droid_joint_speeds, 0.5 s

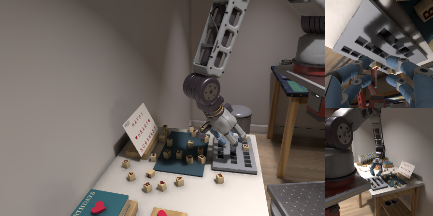R joints -29 59 97 0 56 91, 576 213 75, -46 -26 -85, 48 -88 1, 26, tips 18 -21 147, 18 21 146, -18 21 146, -18 -20 146. Torso joints 553. Base. Camera 800 862 491, 0 -92 -40, -100 3 -6

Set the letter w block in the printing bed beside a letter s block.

[0.32, 0.13, -0.37, 0.83, 0.12, 0.77, 0.80, 0.000, 0.000, 0.000, 0.000, 0.000, 0.000, 0.000, 0.000, 0.000, 0.000, 0.000, 0.000, 0.000, 0.000, 0.000, 0.000]
